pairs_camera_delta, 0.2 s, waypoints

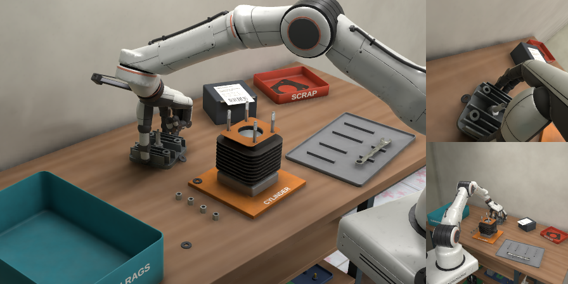R -135 2 1762, -3 87 49, 40 -44 81, 110, tips 22 0 177, 34 131 178, 9 131 178, -14 57 94, -30 56 85. Base. Camera 904, 2 -87 -49

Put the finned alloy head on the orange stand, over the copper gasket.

position x=+0 y=+0 z=+0 grip=-16 thumb thumb_x=+0 thumb_y=+4 thumb_z=+0 index index_x=+0 index_y=-3 index_z=+0 middle middle_x=+0 middle_y=-2 middle_z=+0 ring ring_x=+0 ring_y=+0 ring_z=+0 little little_x=+0 little_y=+0 little_z=+0 | base forward=+0 left=+0 turn_left=+0.0
